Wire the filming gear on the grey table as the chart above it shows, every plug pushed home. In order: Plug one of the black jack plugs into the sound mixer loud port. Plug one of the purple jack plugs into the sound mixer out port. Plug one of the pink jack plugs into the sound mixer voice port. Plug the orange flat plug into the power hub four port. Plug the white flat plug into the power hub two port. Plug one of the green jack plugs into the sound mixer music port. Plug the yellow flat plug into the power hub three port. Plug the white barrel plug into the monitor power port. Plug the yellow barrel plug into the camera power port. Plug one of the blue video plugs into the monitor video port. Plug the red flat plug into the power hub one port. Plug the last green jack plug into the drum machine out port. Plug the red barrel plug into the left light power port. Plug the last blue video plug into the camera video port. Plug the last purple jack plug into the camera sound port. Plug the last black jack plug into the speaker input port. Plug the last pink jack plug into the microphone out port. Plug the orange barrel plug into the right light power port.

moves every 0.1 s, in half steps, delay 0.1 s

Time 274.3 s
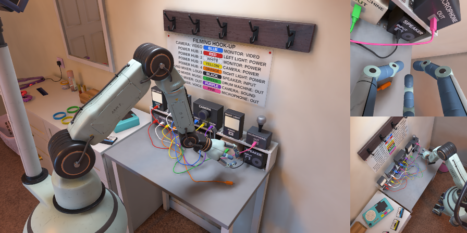C530 R554688474578561513544461419021t500481647i516509647m484510647e479568451

R476524499499538504500
R473524499500538503500
R473526499500536503500
R476524499501536506500
R477524497501536506500
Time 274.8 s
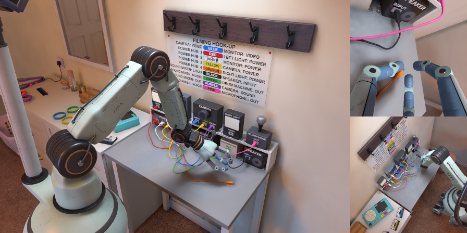C530 R547694473577563488517462409021t500481647i516509647m484510647e475574463

R477524497500536503500
R474526498500536503500
R478520498500532503500
R483516499500524503500
R491508498502512501500
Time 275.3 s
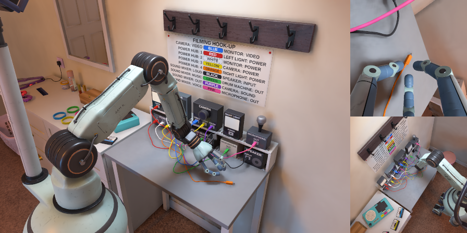C530 R540701472565566463485462408021t500481647i516509647m484510647e474581470

R497502500502504501500
R500500500
hold
R501500498500498500500
R508502493500492500500
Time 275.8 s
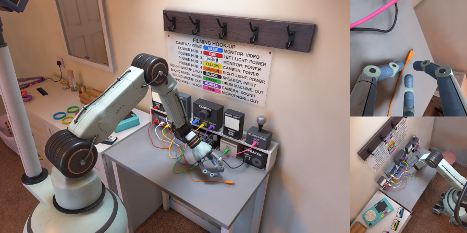C530 R539702472562567459481463409021t500481647i516509647m484510647e474582471

R514506488500486500500
R521510483500478500500
R523512480500472500500
R524512478500470500500
R523514480500472500500
